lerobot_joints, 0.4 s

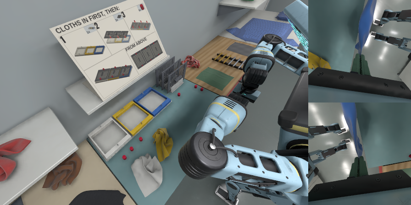R joints 120 25 -90 130 97 -89 14, 321 -62 166, -1 0 -100, 100 0 -1, 2. L joints 140 41 -110 139 102 -75 3, 318 155 165, -1 2 -100, -100 -1 1, 2. Torso joints 429. Base. Camera 280 601 821, 50 -41 -76, -71 -69 -9
{"right_j1.pos": 120.5, "right_j2.pos": 25.2, "right_j3.pos": -89.6, "right_j4.pos": 129.5, "right_j5.pos": 96.7, "right_j6.pos": -88.7, "right_j7.pos": 14.4, "right_grip.pos": 2, "left_j1.pos": 140.1, "left_j2.pos": 41.1, "left_j3.pos": -110.2, "left_j4.pos": 138.7, "left_j5.pos": 101.7, "left_j6.pos": -75.0, "left_j7.pos": 3.3, "left_grip.pos": 2, "t1.pos": 429.2, "forward.pos": 0.0, "left.pos": 0.0, "turn_left.pos": 0.0}

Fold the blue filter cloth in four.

{"right_j1.pos": 119.8, "right_j2.pos": 25.1, "right_j3.pos": -90.3, "right_j4.pos": 130.6, "right_j5.pos": 95.5, "right_j6.pos": -88.3, "right_j7.pos": 15.4, "right_grip.pos": 1, "left_j1.pos": 139.3, "left_j2.pos": 41.0, "left_j3.pos": -110.8, "left_j4.pos": 139.9, "left_j5.pos": 100.2, "left_j6.pos": -74.4, "left_j7.pos": 4.7, "left_grip.pos": 1, "t1.pos": 429.2, "forward.pos": -0.2, "left.pos": 0.2, "turn_left.pos": 0.0}
